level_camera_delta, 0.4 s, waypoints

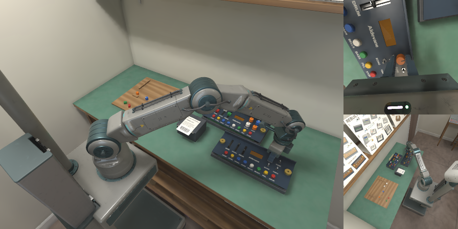R 401 760 493, -1 100 0, 69 0 73, 24. Base. Camera 820, -4 69 72, 100 6 0

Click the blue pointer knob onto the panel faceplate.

R499491501500500500501 B500500500
